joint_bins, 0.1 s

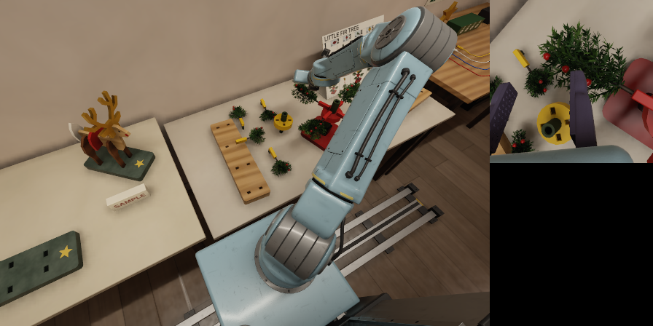R joints 65 49 33 99 -134 11 -71, 569 -429 237, 63 -32 -71, -53 -85 -9, 54. Torso joints 533. Base. Camera 3 152 808, 49 -25 -83, -46 -89 0

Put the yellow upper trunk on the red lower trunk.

123 128 128 133 122 146 138 191 127 128 128 128
